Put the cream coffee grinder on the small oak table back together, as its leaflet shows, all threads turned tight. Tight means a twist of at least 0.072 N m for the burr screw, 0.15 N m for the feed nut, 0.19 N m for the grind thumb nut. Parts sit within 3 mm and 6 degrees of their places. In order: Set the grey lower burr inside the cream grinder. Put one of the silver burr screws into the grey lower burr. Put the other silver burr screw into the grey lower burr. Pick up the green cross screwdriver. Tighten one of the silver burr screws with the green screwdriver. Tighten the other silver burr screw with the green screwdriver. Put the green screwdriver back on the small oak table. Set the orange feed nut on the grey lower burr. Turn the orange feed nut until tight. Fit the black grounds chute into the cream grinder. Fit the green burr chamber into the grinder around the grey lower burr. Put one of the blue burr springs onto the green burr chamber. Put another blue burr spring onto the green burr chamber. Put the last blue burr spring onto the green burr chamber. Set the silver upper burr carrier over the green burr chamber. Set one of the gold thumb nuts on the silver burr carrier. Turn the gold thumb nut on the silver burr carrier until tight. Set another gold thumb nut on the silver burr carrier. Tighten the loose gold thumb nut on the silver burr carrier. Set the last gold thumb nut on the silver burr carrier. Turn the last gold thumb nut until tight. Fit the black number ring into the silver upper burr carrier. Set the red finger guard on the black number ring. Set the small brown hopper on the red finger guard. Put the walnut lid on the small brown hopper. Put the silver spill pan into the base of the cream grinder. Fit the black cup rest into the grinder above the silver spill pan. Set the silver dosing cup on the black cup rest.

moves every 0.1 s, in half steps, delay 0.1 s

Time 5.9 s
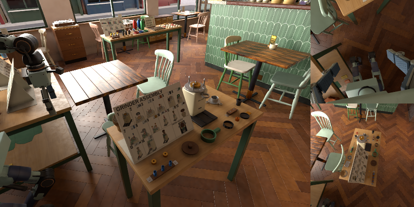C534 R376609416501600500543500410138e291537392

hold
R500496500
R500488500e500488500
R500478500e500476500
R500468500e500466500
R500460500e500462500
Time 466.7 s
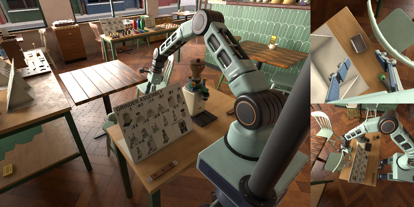C534 R479647480469594488470502595080e544532430

R468568480498480512500
R485550490499492506500
R494526494500496504500
hold
hold
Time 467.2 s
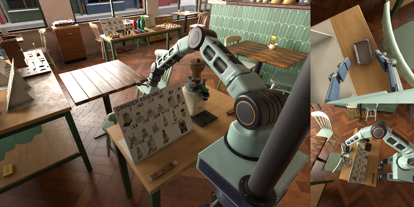C534 R471663475463591480454500589080e544547437

hold
R502514505
R502530508
R502536505
R501532503503502499500
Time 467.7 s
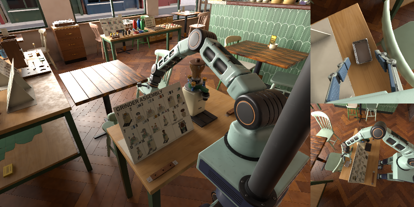C534 R471666476463591480454500589080e544549438

R502526501
R500518500
R500510500
hold
R500500500
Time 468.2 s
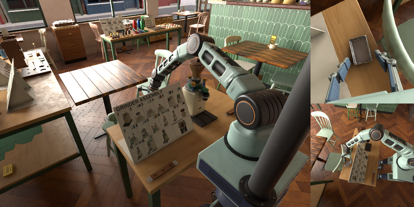C534 R471672476463591481454499589080e543553438

R499500502500500500470
R500500500
hold
hold
hold
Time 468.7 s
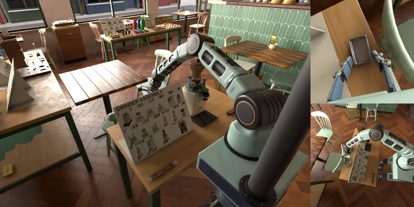C534 R471672476463591481454499589058e543553438

hold
hold
R500500500499500502490
hold
R500500500500500500500
hold
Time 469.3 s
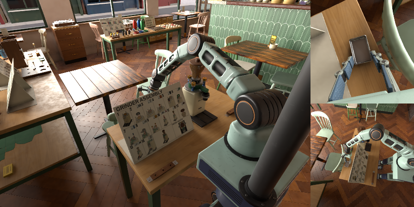C534 R471672476462591481454499589057e543553439

hold
hold
R500480500
R499456502
R501430507501506503500
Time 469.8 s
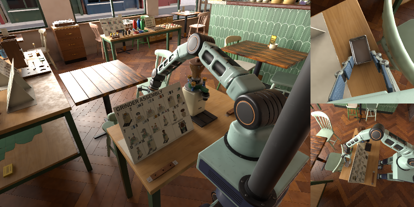C534 R471671476462591481454499589057e543552438

R501412510501510507500e519434481
R504400509502512508500e527424476
R508396507502514508500e535424473
R510394503502514508500e539422466
R514394499502514508500e537424461
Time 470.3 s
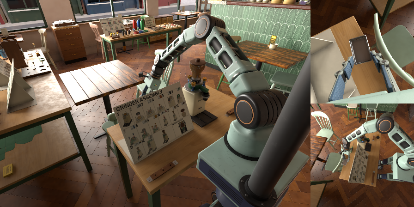C534 R472647478456589488463495593057e550533432

R518396492505512507500e537424452
R525400486506510506500e537424445
R534404480505508503500
R540408472507506499500
R546414461511504497500
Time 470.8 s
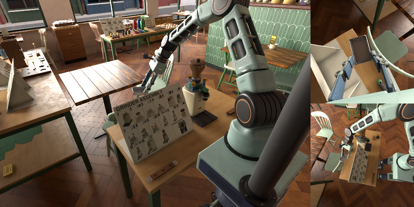C534 R479618476450586498475487596057e560511418

R554420454513502493500
R562430449513500489500
R567442443513498484500
R573456437513496480500
R578470435512498477500
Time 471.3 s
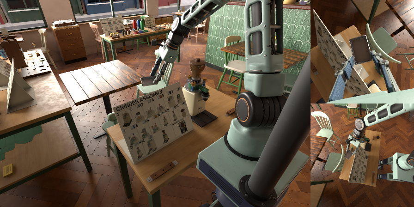C534 R494598463456589511476477594057e567493390

R584496441511500476500
R587522449506502476500
R584546459499506481500
R580564470492508485500
R579572479490508490500
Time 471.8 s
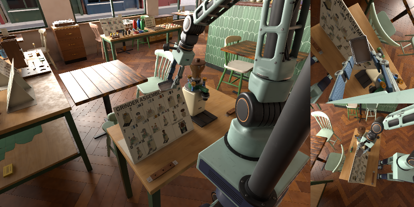C534 R517599448474595519472474592057e568487367

R579574488488508493500
R578572494488510496500
R578574499488512501500
R576572498489512503500
R577572496489516508500
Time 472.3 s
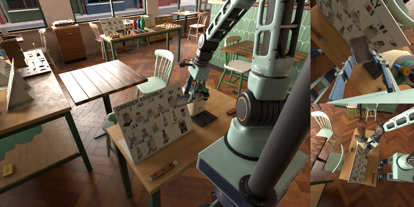C534 R538619445480597511480485597057e571489378

R577572501489530512500
R576570507490542515500
R574568515490554515500
R572568523492564514500
R565566526497568514500
